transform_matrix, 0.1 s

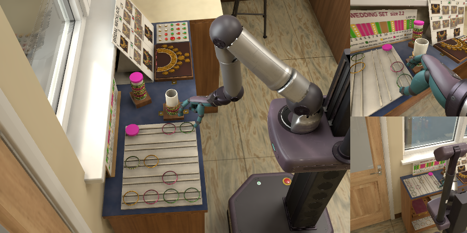R 444 -163 64, 45 36 -82, 69 -72 7, 69, tips 15 5 124, 23 89 125, 7 89 125, -10 41 66, -21 39 59. Base. Camera 451 798 1297, 3 -62 -78, -100 3 -6
matrix: 0.563 0.694 0.449 0.444 0.599 -0.717 0.356 -0.163 0.569 0.068 -0.819 0.064; gripper: 0.069; thumb: 0.015 0.005 0.124; index: 0.023 0.089 0.125; middle: 0.007 0.089 0.125; ring: -0.010 0.041 0.066; little: -0.021 0.039 0.059
base: 0.000 0.000 0.000

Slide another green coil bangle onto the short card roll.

matrix: 0.554 0.705 0.443 0.444 0.610 -0.706 0.360 -0.162 0.566 0.071 -0.821 0.051; ring: -0.010 0.041 0.065; little: -0.022 0.039 0.059
